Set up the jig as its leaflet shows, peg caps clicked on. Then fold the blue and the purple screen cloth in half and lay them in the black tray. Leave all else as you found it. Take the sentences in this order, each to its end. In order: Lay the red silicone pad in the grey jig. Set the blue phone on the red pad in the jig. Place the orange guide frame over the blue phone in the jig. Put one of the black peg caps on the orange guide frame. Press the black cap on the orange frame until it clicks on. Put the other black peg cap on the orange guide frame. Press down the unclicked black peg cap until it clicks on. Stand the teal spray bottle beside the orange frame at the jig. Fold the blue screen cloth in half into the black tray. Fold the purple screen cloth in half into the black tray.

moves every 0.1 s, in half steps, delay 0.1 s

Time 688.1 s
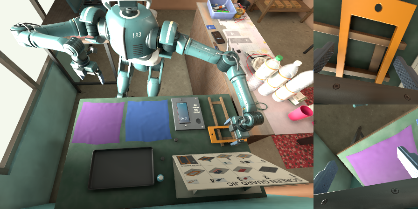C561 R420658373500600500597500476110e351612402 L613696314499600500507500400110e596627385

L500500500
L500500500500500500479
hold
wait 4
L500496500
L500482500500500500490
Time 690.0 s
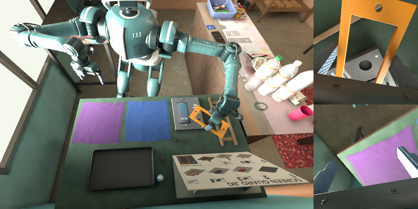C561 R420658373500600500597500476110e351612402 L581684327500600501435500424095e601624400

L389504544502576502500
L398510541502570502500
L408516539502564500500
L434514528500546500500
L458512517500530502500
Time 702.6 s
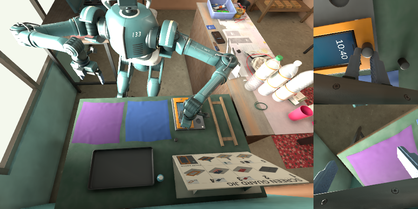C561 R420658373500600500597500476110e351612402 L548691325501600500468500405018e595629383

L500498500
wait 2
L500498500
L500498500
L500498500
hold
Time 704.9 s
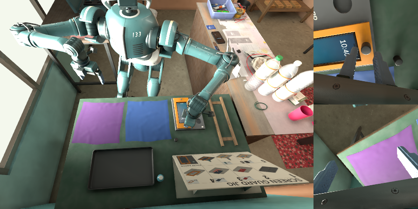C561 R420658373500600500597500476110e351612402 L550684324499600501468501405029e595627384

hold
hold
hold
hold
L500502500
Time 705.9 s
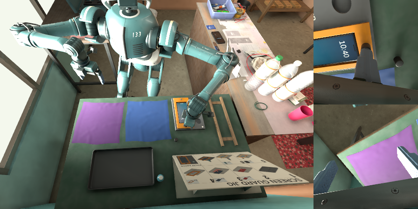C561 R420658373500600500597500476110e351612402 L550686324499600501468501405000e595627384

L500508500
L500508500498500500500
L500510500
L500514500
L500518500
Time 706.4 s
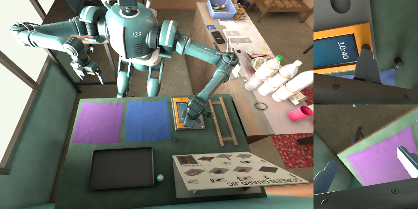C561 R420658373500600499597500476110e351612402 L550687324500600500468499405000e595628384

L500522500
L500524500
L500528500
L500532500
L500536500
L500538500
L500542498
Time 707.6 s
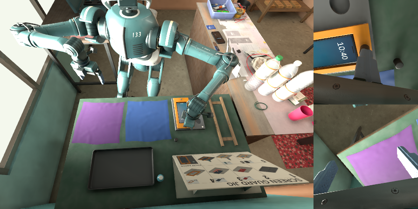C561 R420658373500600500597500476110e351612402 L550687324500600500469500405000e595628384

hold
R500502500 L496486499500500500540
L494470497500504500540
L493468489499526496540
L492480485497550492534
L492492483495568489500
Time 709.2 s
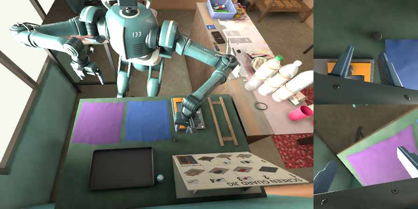C561 R420658373500600500597500476110e351612402 L542685312494597476402499519045e594629382

L484506484489566505500e502494502
L487504488493550505500
L491502491496532503500
L494502497498516502500
hold
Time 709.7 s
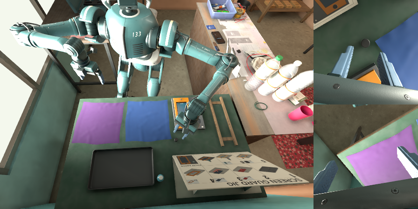C561 R420658373500600500597500476110e351612402 L538686308478594475423499564045e595628383

L500500500
L500500500500500500500
hold
L500504500
L499518496
L495532493
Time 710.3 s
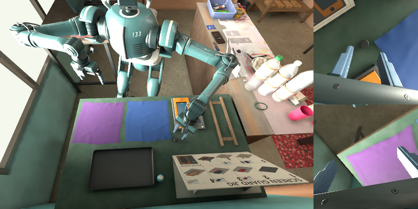C561 R420658373500600500597500476110e351612402 L538686308477594475425499566045e595628383

L491544491
L491548489
L492542487
L493532489
L497518496
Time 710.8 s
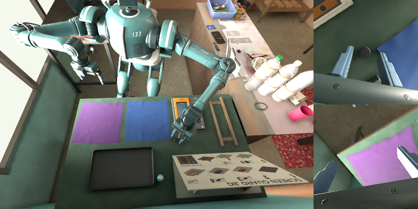C561 R420658373500600500597500476110e351612402 L536697305477594475425499566045e592632379

hold
L500500500
hold
L500500500500500500460
L500500500500500500460
L500500500500500500460
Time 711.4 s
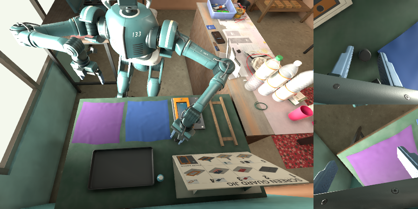C561 R420658373500600500597500476110e351612402 L535699305477594475425499566043e592632378

L500500500500500500466
hold
hold
L500496500
L502482500
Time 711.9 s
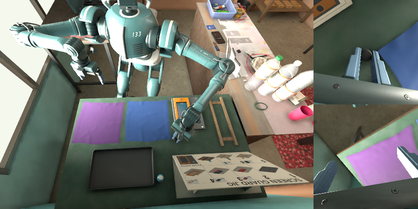C561 R420658373500600500597500476110e351612402 L535699305477594475425499566019e592632378

L501464506500504500500
L503452527500518500500
L504450549500536500500
L510466576500554500500
L512484594500568500500
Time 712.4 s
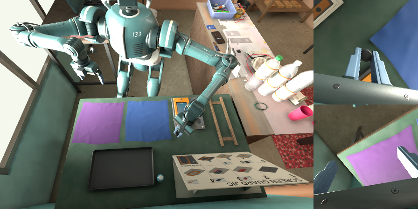C561 R420658373500600500597500476110e351612402 L536689312473594479438500578019e595629383

L515494605502574500500
L515494607502576500500
L514494609502576500500
L516494609502576500500
L519494607502576500500e511484554
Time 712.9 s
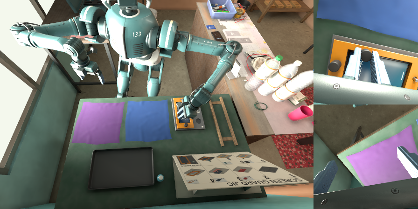C561 R420658373500600500597500476110e351612402 L541686339466594499500500600019e601622399

L519496605502574500500
L518496599502572500500
L517496591502564500500
L514496566502548500500
L509498543502532500500
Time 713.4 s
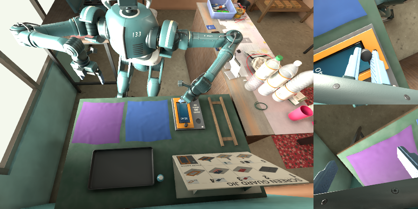C561 R420658373500600500597500476110e351612402 L546685365471594520558500582019e603617413

L503498521
L501500506
L500500500500500500500
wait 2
L502504500
L502508502
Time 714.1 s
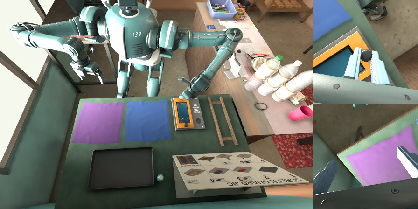C561 R420658373500600500597500476110e351612402 L546684369474594523566500575019e603616416

L502510502498500498500
L502512502
L501512504
L501510504
L502510502
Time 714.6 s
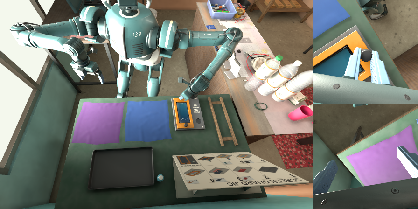C561 R420658373500600500597500476110e351612402 L547687369474594523566500575019e603616416

L502510500
L500510500
L500510500
L500512500
L500516500
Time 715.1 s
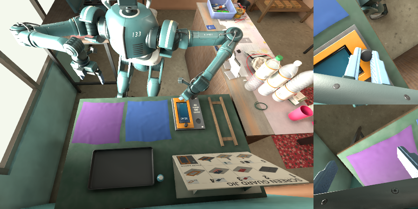C561 R420658373500600499597500476110e351612402 L547689370474594522566500575019e603616416

L500520500
L500500498
hold
L500498500
hold
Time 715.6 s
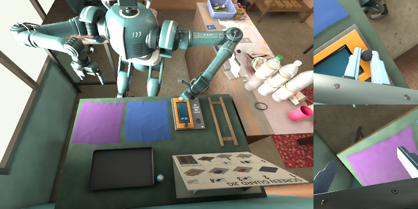C561 R420658373500600500597500476110e351612402 L547689369474594523566500575019e603616416

hold
hold
hold
L500498500
hold
L500498500
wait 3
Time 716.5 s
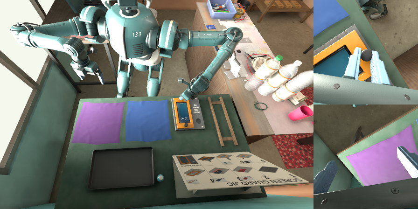C561 R420658373500600500597500476110e351612402 L547688370474594523566500575019e603616416

L500490500
L500480500
L500478498
L500482500
L500488500
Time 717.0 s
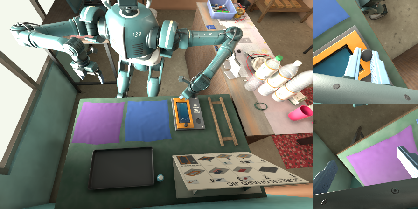C561 R420658373500600500597500476110e351612402 L547685369474594522566500575019e603615417

hold
L500500500
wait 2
L500504502502500500500
L499510504506500503500
L498512504508500503500
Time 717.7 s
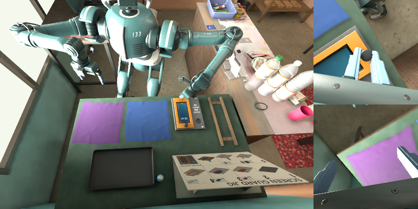C561 R420658373500600500597500476110e351612402 L547684369474594523566500575019e603615417

L498510504508500503500
L499510504508500501500
L499510504508500501500
L500510502
L500510500
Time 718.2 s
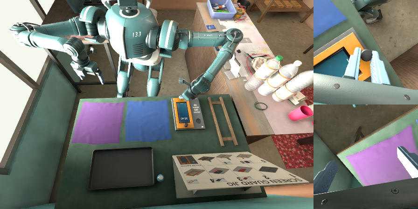C561 R420658373500600500597500476110e351612402 L547687371473591530566495575019e603616414

L500510500
L500510500
L500510500
L500510500
L500514500
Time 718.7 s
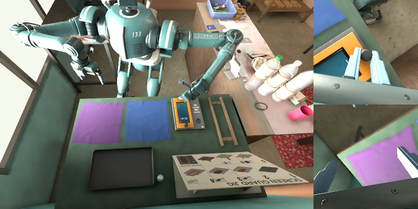C561 R420658373500600499597500476110e351612402 L547689371472591530566495575019e603616413

L500518500
L500502498
L500500500
hold
hold
hold
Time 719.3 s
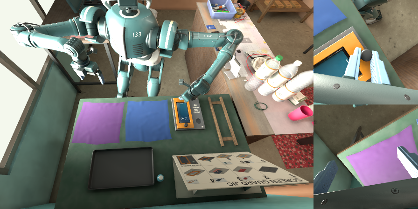C561 R420658373500600500597500476110e351612402 L547689370472591530566495575019e603617413

hold
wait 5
L500500500500500500510
hold
hold
hold
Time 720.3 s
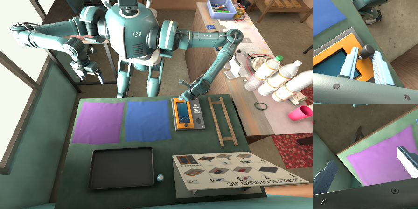C561 R420658373500600500597500476110e351612402 L547689371472591530566495575029e603616413

L500492500
L500480500
L500474500
L502474498
L504482499
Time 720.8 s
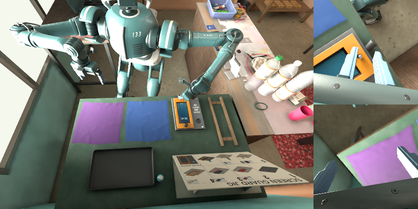C561 R420658373500600500597500476110e351612402 L547686371472591530566495575029e603616414

hold
hold
hold
hold
L500500500500500500471
hold
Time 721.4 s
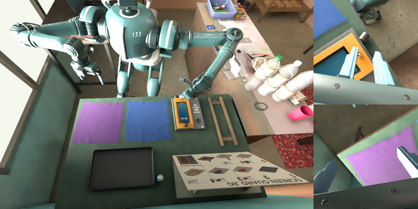C561 R420658373500600500597500476110e351612402 L547683370472591530566495575029e603616415

hold
hold
hold
hold
L500502500
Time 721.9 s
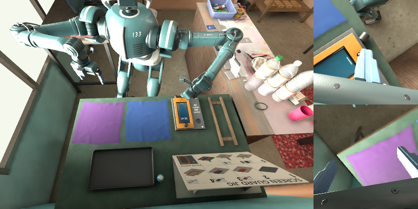C561 R420658373500600500597500476110e351612402 L547683370472591530566495575000e603616415

L500506500
L500508500
L500508500
L500508500
L500510500
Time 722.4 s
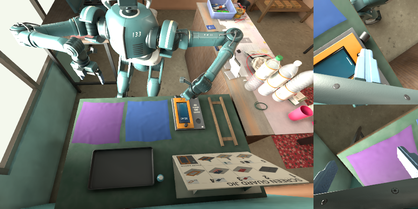C561 R420658373500600500597500476110e351612402 L547685370472591530566495575000e603616415

L500510500
L500510500
L500508500
L500508500
L500510500
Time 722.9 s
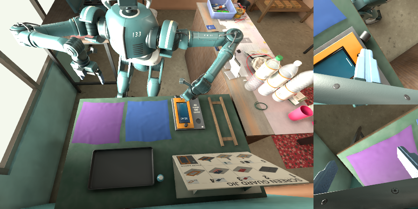C561 R420658373500600500597500476110e351612402 L547687370472591530566495575000e603616414

L500510500
L500508500
L500508500
L500510500
L500512500
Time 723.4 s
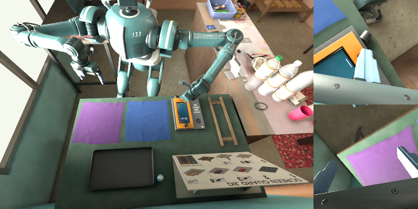C561 R420658373500600500597500476110e351612402 L547689370472591530566495575000e603616413

L500516500
L500520500
L500524500
L500528500
L500530500
L502502498500500500500
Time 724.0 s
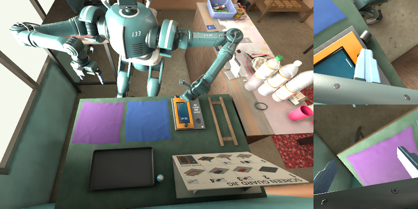C561 R420658373500600499597500476110e351612402 L547689370472591530566496575000e603616413

L500502498
hold
hold
hold
L498502502502500500500
L498502504
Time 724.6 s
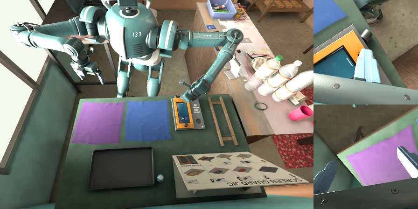C561 R420658373500600500597500476110e351612402 L548689370472591529566496575000e603616413

R500502500 L495506505
L495512507
L493516509
L491522511
L490526513
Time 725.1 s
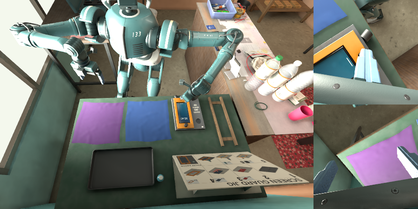C561 R420658373500600499597500476110e351612402 L548689370472592529566496575000e603616413

L490528513
hold
L488530513
hold
L488528513
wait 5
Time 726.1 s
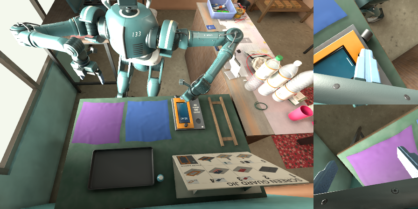C561 R420658373500600499597500476110e351612402 L548689370473592528565497576000e603616414

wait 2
L486510512
L480492512
L447476507
L418466496
L397476489
L386490490
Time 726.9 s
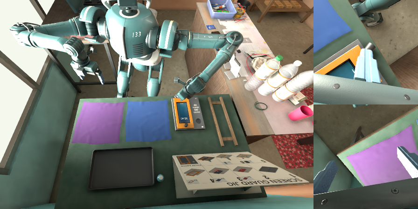C561 R420658373500600499597500476110e351612402 L538685371472591530566496575000e603618408

L382498489
L376500488
L379500486e439550379
L383500487
L387500487
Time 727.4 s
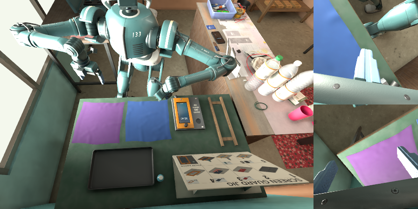C561 R420658373500600500597500476110e351612402 L507684368472591531566495575000e592632379

L398500491
L424500494
L450500496
L476500497
hold
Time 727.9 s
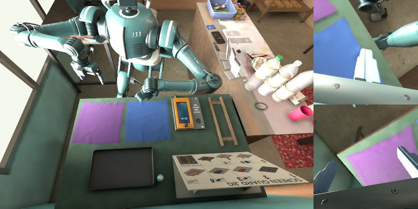C561 R420658373500600500597500476110e351612402 L484684367472591531566495575000e574639359

hold
hold
hold
B498501500
B493506500
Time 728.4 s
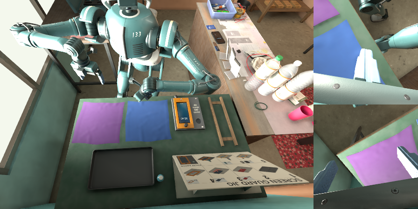C561 R420658373500600500597500476110e351612402 L483683366472591531566495575000e573640359

B485512500
B477518500
B470524500
B464529500
B459532500
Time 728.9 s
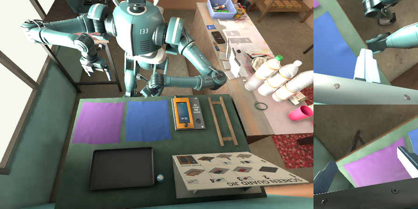C561 R431658381500600500597500476110e360612409 L494684375472591531566495575000e582640366

B456534500
B454536500
B454537500
B455536500
B457534500
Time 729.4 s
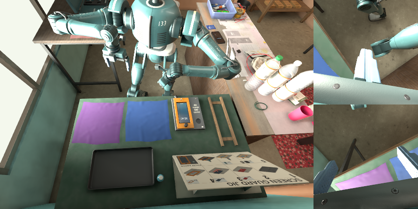C561 R455658400500600500597500476110e383612427 L518684393472591531566495575000e605640384

B462530500
B468526500
B473521500
B480515500
B488509500
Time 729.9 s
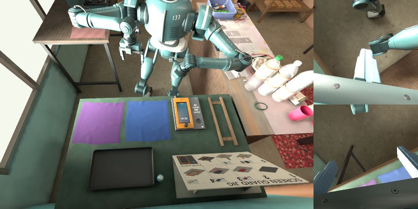C561 R473658414500600499597500476110e402612442 L536684407472591531566495575000e624640399

hold
hold
hold
hold
hold
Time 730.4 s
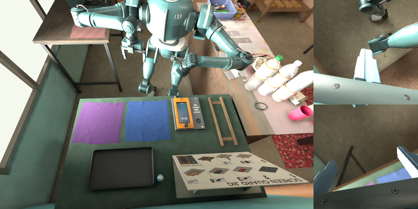C561 R474658415500600500597500476110e405612445 L537684409472591531566495575000e627640401

L501504492493504493530
L502506482484510482500
L504510470472518470500
L505514458458524462500
L504516450449528459500
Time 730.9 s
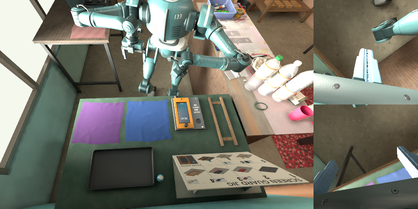C561 R474658415500600500597500476110e405612445 L538685404489598518572496569005e621638397

L505514446445530459500
L501510444443530460500e418466461
L499508445442530464500e420438466
L499506447441530470500e419420471
L498504453447528475500e420418482
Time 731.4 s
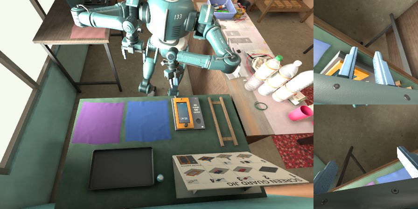C561 R474658415500600500597500476110e405612445 L538689390520592466588499548030e600630386

L498502466460520483500e437440490
L497502475473514489500e454470496
L499502490
L501500496496502499500
hold
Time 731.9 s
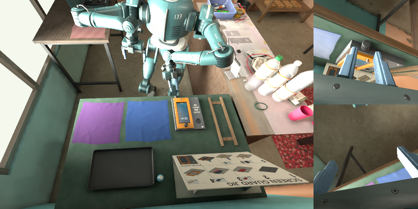C561 R474658415500600500597500476110e405612445 L538689383523577440593500536030e586617384

hold
L505512493
L508524485
L508528481
L508526483
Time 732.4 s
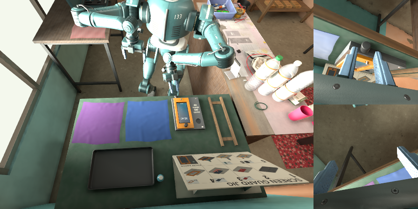C561 R474658415500600500597500476110e405612445 L539692381523577440593501536030e587619384

L508522483
L506518485
L504516488
L503514490
L503510494
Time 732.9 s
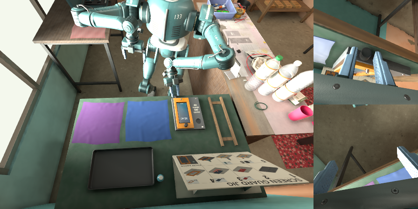C561 R474658415500600500597500476110e405612445 L540698377523577440593501536030e589621384

L502504498
hold
hold
L500498500500500498470
hold
L500500500500500500500
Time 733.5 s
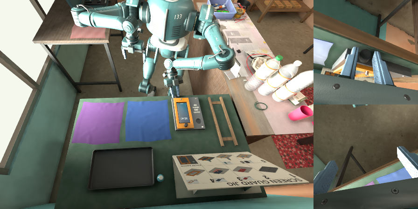C561 R474658415500600500597500476110e405612445 L541698377523577440593500536023e590621384

hold
hold
hold
L498492504
L495478511
L494464513508500503500
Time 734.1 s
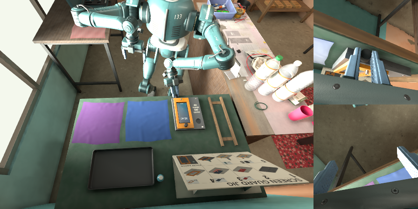C561 R474658415500600500597500476110e405612445 L540697377523577440593500536019e590621384

L500460512525498509500
L505468505542496517500
L506480499557496523500
L507490495567496529500
L509494491569496531500
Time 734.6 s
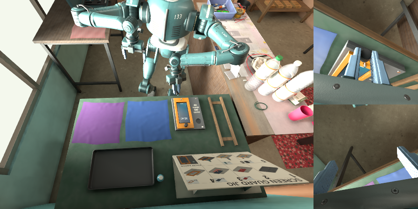C561 R474658415500600500597500476110e405612445 L541689379513595470592499538019e603616387

L511494489569496531500
L512490487569496531500
L510488487569496531500
L510486485568498533500
L510484485564498532500
